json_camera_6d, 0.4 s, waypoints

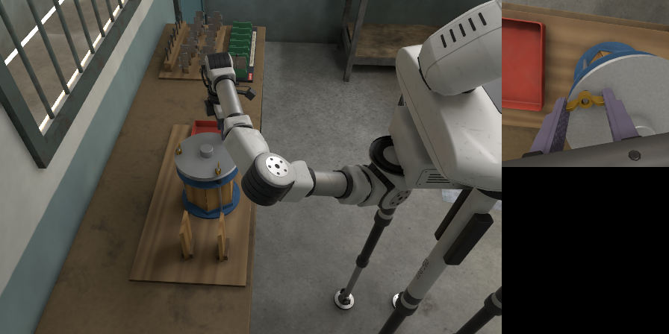R -84 -108 1160, -1 69 73, 30 70 -65, 39. Camera 1829, 1 -68 -73
{"arm": {"position": [-0.084, -0.108, 1.160], "rotation": [0.955, -0.211, 0.209, 0.297, 0.695, -0.655], "gripper": 0.039}}

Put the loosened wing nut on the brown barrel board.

{"arm": {"position": [-0.114, -0.116, 1.098], "rotation": [0.952, -0.217, 0.215, 0.305, 0.695, -0.652], "gripper": 0.029}}
